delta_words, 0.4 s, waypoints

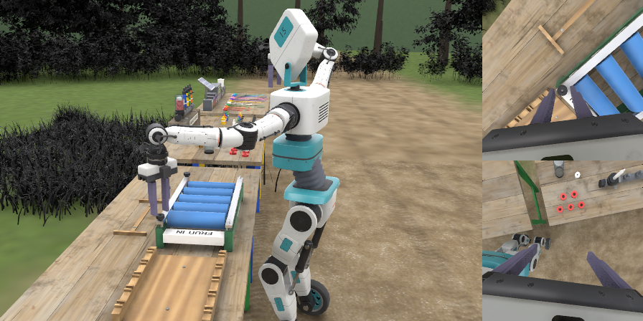R 190 294 2403, 0 100 0, 41 0 91, 128. L -263 585 1328, 0 100 0, 62 0 78, 39. Base. Camera 721, 0 29 96, 100 -1 0

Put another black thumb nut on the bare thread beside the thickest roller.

R right 0 L left 7 up 23 away 58 ccw 15 open 5 B500500500
